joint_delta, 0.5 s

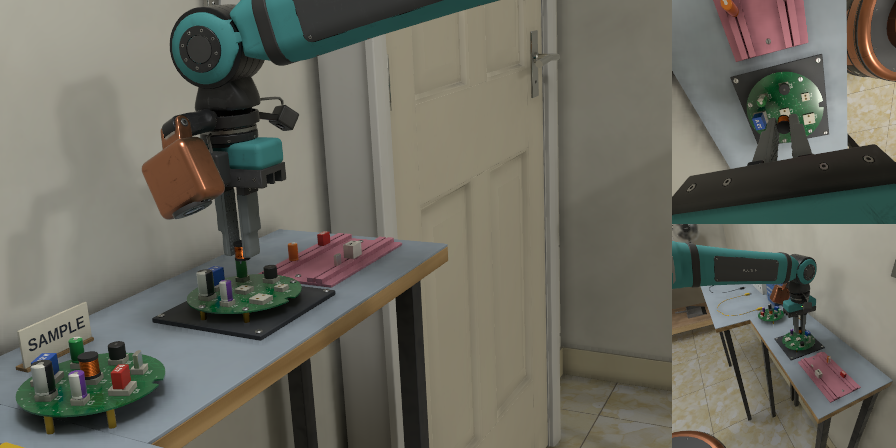R joints -6 4 99 0 77 -79, 691 68 76, 0 0 -100, -100 8 0, 16. Camera 151 875 342, 44 -86 -25, -89 -44 -7

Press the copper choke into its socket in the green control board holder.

R496502513503485503484
